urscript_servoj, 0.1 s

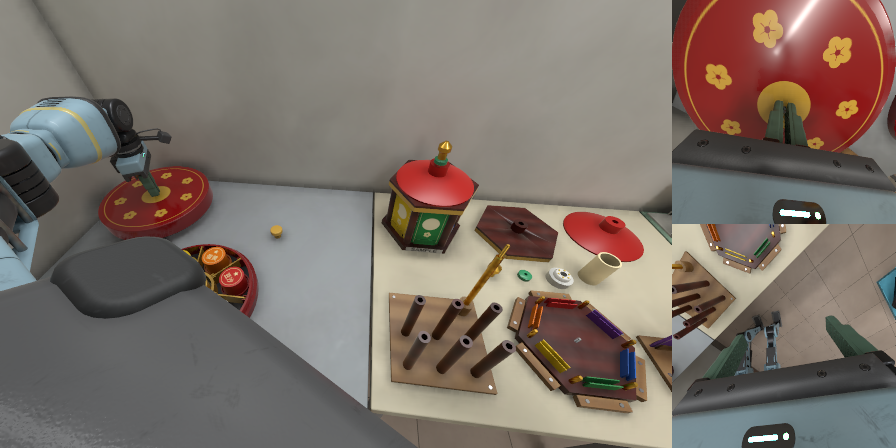R joints 131 64 -85 123 -73 102 -119, 390 -290 282, 1 1 -100, 0 -100 -1, 110. L joints 84 77 -66 40 91 -82 -74, 366 786 72, 0 0 -100, -57 -82 0, 5. Torso joints 430. Base. Head 34 46. Camera 168 46 540, 57 39 -72, 56 -83 0
servoj([2.2818, 1.1237, -1.4844, 2.1553, -1.2719, 1.7788, -2.0729]) # right
rq_move(0) # right
servoj([1.4689, 1.3520, -1.1580, 0.6929, 1.5813, -1.4235, -1.2862]) # left
rq_move(244) # left
set_torso([0.430])
set_base([0.000, 0.000, 0.0000])
set_head([0.5966, 0.8039])

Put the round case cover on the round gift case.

servoj([2.2815, 1.1245, -1.4846, 2.1561, -1.2721, 1.7783, -2.0731]) # right
servoj([1.5106, 1.4101, -1.1338, 0.7918, 1.5496, -1.4898, -1.2363]) # left
rq_move(255) # left
set_head([0.5945, 0.8034])
